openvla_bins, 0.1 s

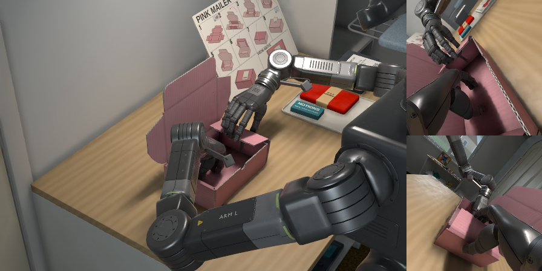R 108 -1 1630, -30 93 21, -53 3 -85, 75, tips 15 5 126, 21 94 127, 4 95 126, -12 94 122, -28 95 106. L 15 101 1594, -11 74 67, -55 51 -66, 47, tips 16 -15 124, 24 -78 126, 7 -77 125, -10 -40 66, -21 -39 60. Base. Camera 1044, 0 -81 -59

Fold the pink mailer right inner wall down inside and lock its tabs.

128 129 129 134 131 124 155 128 128 128 128 128 128 128 128 128 128 128 128 128 128 128 128 128 128 128 128 128 118 128 128 128 128 128 128 128 128 128 128 128 128 128 128 128 128 128 128
